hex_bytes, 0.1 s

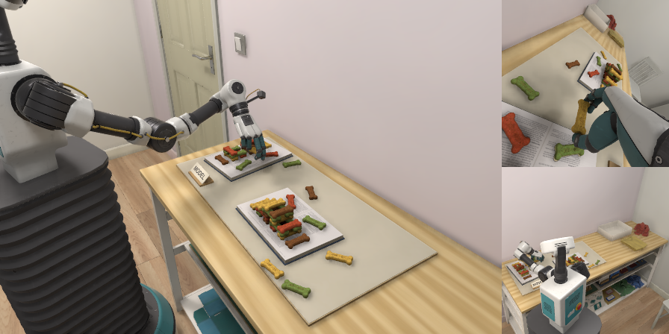R -19 641 1189, 0 100 0, 48 0 -88, 55, tips 16 15 124, 24 92 125, 6 78 124, -10 43 56, -22 42 51. Base. Camera 734, -2 51 86, 100 5 0

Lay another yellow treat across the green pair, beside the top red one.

7FE7FB7FE80080080095A80080080080080080080080080080080080080080080086891E7DE
